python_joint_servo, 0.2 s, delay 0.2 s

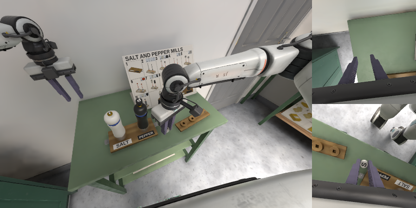R joints 101 35 -104 119 -86 79 -125, 372 -113 58, 0 0 -100, -46 89 0, 23. L joints 108 34 -110 65 -72 89 -140, 580 280 141, 0 0 -100, 21 -98 0, 40. Torso joints 359. Base. Camera 149 -17 469, 68 -14 -72, -21 -98 0
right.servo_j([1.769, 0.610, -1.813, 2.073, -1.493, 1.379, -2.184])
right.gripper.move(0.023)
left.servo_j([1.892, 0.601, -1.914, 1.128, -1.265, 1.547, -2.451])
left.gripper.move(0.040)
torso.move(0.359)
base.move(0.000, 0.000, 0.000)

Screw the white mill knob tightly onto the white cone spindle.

right.servo_j([1.903, 0.430, -1.679, 1.963, -1.273, 1.495, -2.168])
right.gripper.move(0.018)
